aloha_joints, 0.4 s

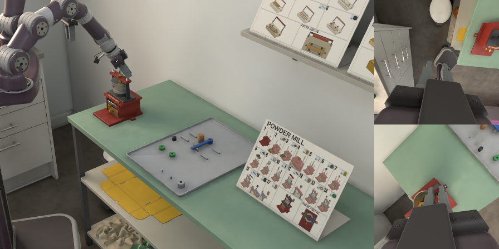R joints -38 50 16 77 -52 22 89, 541 104 1075, 48 0 -88, -8 -100 -4, 14. L joints 43 18 18 113 0 31 -23, 309 422 1149, 0 -1 -100, 36 -93 1, 26. Torso joints 906. Base. Camera 227 -2303 2276, 21 83 -52, 97 -24 0
[0.753, 0.312, 0.322, 1.966, 0.006, 0.548, -0.393, 0.28, -0.663, 0.865, 0.285, 1.339, -0.910, 0.381, 1.561, 0.15, 0.906, 0.000, 0.000, 0.000]

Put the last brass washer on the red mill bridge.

[0.753, 0.312, 0.322, 1.966, 0.006, 0.548, -0.393, 0.28, -0.662, 0.881, 0.302, 1.319, -0.938, 0.372, 1.591, 0.11, 0.906, 0.000, 0.000, 0.000]
